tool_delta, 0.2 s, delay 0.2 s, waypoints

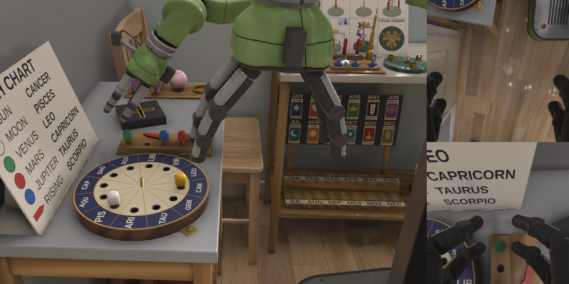R -198 366 835, -59 81 2, 4 1 100, 33, tips 18 -24 147, 18 25 147, -18 25 146, -18 -24 147. L 57 220 409, -6 100 5, 99 6 12, 126, tips 18 74 147, 18 -74 147, -18 -74 147, -18 74 147. Camera 474, 0 47 88, 100 0 0

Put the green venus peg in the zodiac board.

R491504515499501500501t500500500i500500500m500499500r500500500 L499499501500499502500
